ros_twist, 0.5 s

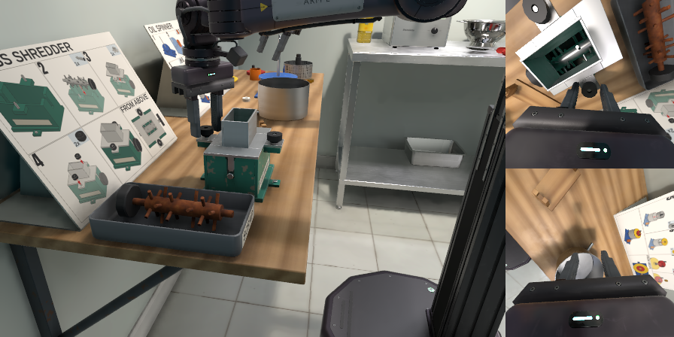R 493 -161 202, 37 6 -93, 90 -28 34, 42. L 516 243 112, 0 0 -100, 50 87 0, 40. Base. Camera 239 874 351, 25 -87 -43, -96 -28 1

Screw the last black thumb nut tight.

right_twist: {linear: {x: 0.000, y: 0.000, z: 0.000}, angular: {x: 0.00, y: 0.00, z: 0.00}}
right_gripper: {position: 0.042}
left_twist: {linear: {x: 0.001, y: 0.000, z: 0.000}, angular: {x: 0.02, y: 0.00, z: 1.96}}
left_gripper: {position: 0.040}
cmd_vel: {linear: {x: 0.000, y: 0.000}, angular: {z: 0.000}}
